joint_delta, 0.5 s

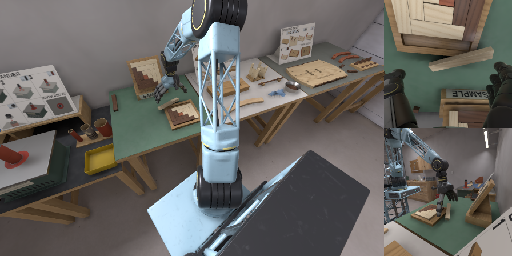R joints 38 35 24 100 -15 42 -86, 723 -233 80, 12 2 -99, 22 97 5, 152, tips 0 -108 165, 30 108 167, 0 107 167, -30 107 167. Torso joints 454. Base. Camera -2 157 748, 48 -38 -79, -62 -78 0

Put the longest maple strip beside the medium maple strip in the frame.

R500560546404509658394500t500498499i500501499m500500500r500501499 B500500500
